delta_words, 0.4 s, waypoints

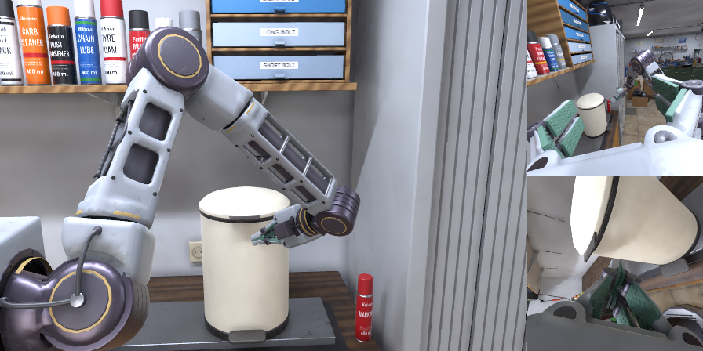R -4 345 904, -63 46 63, 33 89 -33, 0. L -577 -22 727, 97 8 23, 24 -23 -94, 112. Camera 709, 0 22 98, 100 1 0

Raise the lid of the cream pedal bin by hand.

R left 2 down 6 away 2 tipaway 0 open 1 L right 0 tipaway 0
